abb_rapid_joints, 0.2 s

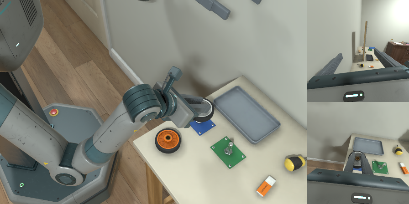R joints 28 6 -9 120 37 -98 165, 649 -79 888, 54 54 -64, 71 -70 0, 23. L joints 48 28 -29 122 38 -57 -149, 707 64 1129, 78 -63 -9, -61 -78 18, 128. Torso joints 639. Camera 614 -619 1619, -12 58 -81, 98 18 -1
T_ROB_R: MoveAbsJ [28.2,6.3,-8.8,119.9,37.0,-97.9,165.5], vmax, fine, tool0;
T_ROB_R: g_MoveTo 23.2;
T_ROB_L: MoveAbsJ [47.7,27.9,-29.0,122.4,38.3,-57.1,-149.4], vmax, fine, tool0;
T_ROB_L: g_MoveTo 128.0;
Set_torso [638.7];

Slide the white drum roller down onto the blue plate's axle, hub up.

T_ROB_R: MoveAbsJ [28.1,6.3,-8.8,119.7,37.2,-98.1,165.5], vmax, fine, tool0;
T_ROB_R: g_MoveTo 0.1;
T_ROB_L: MoveAbsJ [47.7,27.9,-29.0,122.5,38.3,-57.2,-149.4], vmax, fine, tool0;
